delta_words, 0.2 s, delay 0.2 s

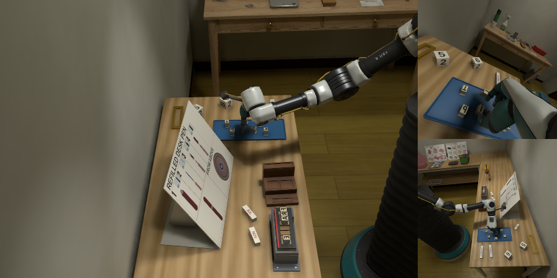R 74 1172 1462, -17 99 3, 18 0 98, 20, tips 15 22 124, 15 71 126, 6 43 74, -10 40 66, -21 39 60. Base. Camera 1237, -3 65 76, 100 5 0

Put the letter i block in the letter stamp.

R right 2 down 4 away 5 cw 2 open 1t500500500i500500500m500500500r500500499l500500500 B500500500
